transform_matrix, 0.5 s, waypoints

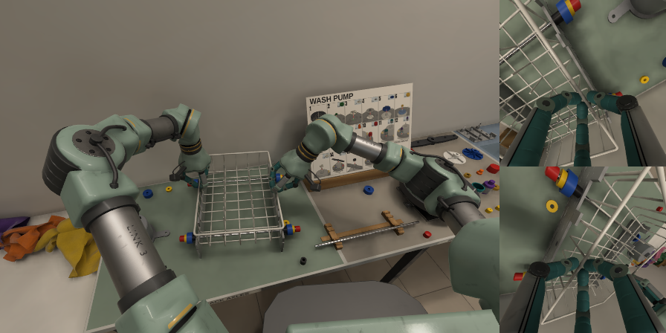R 531 78 1006, -1 50 -87, -2 87 50, 8, tips 0 -15 145, 8 6 145, -9 6 144. L 568 317 1004, 1 0 -100, -2 100 0, 8, tips 0 16 145, 9 -6 145, -8 -6 145. Base. Camera 42 176 1571, 72 -3 -69, -6 -100 -2
right matrix: -1.000 -0.016 -0.006 0.531 -0.016 0.866 0.500 0.078 -0.003 0.500 -0.866 1.006; gripper: 0.008; thumb: 0.000 -0.015 0.145; index: 0.008 0.006 0.145; middle: -0.009 0.006 0.144
left matrix: -1.000 -0.016 0.006 0.568 -0.016 1.000 -0.004 0.317 -0.006 -0.004 -1.000 1.004; gripper: 0.008; thumb: 0.000 0.016 0.145; index: 0.009 -0.006 0.145; middle: -0.008 -0.006 0.145
base: 0.000 0.000 0.000

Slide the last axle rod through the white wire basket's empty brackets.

right matrix: -0.977 -0.191 -0.097 0.518 -0.214 0.875 0.433 0.027 0.002 0.444 -0.896 1.022; gripper: 0.037; thumb: 0.000 -0.026 0.146; index: 0.023 0.013 0.146; middle: -0.023 0.013 0.146
left matrix: -0.998 0.062 0.005 0.569 0.062 0.998 -0.004 0.318 -0.005 -0.004 -1.000 1.035; gripper: 0.036; thumb: 0.000 0.027 0.147; index: 0.023 -0.013 0.146; middle: -0.023 -0.013 0.146
